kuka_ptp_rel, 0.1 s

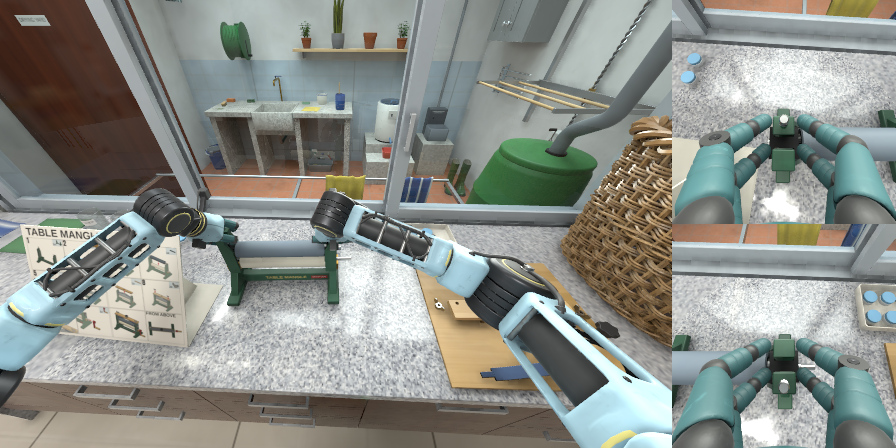R joints 69 13 -70 89 34 -88 156, 595 3 206, 61 1 -79, 1 -100 -1, 25, tips 19 -21 131, 19 20 131, -19 22 131, -19 -22 131. L joints 47 56 -41 105 50 -77 126, 595 302 207, 59 0 -81, 1 -100 0, 25, tips 19 21 131, 19 -20 131, -19 -22 131, -19 22 131. Torso joints 842. Base. Camera 140 1 631, 76 -1 -65, -2 -100 0

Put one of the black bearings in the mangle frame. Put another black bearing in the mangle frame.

R: GRIP(25.2)
R: SET_middle({middle_x 0.0, middle_y 0.0, middle_z -1.0})
R: SET_ring({ring_x 0.0, ring_y 1.0, ring_z 0.0})
L: PTP_REL {A1 -0.06, A2 -0.01, A3 -0.02, A4 -0.02, A5 -0.05, A6 0.06, A7 0.01}
L: GRIP(25.3)
L: SET_ring({ring_x 0.0, ring_y 0.0, ring_z -1.0})
